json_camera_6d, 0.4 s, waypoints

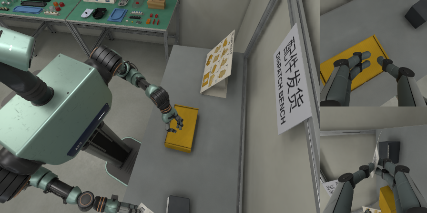R -107 488 755, 95 27 13, -23 40 89, 0, tips 0 -6 145, 12 10 148, -12 6 146. L 93 124 909, 41 72 56, -74 62 -26, 13, tips 0 16 146, 12 -14 146, -12 -14 147. Base. Camera 1076, -9 -47 -88
{"right": {"position": [-0.107, 0.488, 0.755], "rotation": [-0.186, 0.875, -0.447, -0.232, 0.403, 0.885], "gripper": 0.000, "thumb": [0.000, -0.006, 0.145], "index": [0.012, 0.010, 0.148], "middle": [-0.012, 0.006, 0.146]}, "left": {"position": [0.093, 0.124, 0.909], "rotation": [0.531, 0.311, -0.788, -0.743, 0.618, -0.257], "gripper": 0.013, "thumb": [0.000, 0.016, 0.146], "index": [0.012, -0.014, 0.146], "middle": [-0.012, -0.014, 0.147]}, "base": [0.000, 0.000, 0.000]}

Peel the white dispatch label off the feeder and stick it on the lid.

{"right": {"position": [-0.123, 0.486, 0.748], "rotation": [-0.232, 0.866, -0.442, -0.251, 0.386, 0.888], "gripper": 0.000, "thumb": [0.000, -0.002, 0.143], "index": [0.012, 0.007, 0.147], "middle": [-0.012, 0.002, 0.144]}, "left": {"position": [0.092, 0.124, 0.909], "rotation": [0.531, 0.312, -0.788, -0.743, 0.618, -0.256], "gripper": 0.014, "thumb": [0.000, 0.016, 0.146], "index": [0.012, -0.014, 0.146], "middle": [-0.012, -0.015, 0.147]}, "base": [0.000, 0.000, 0.000]}
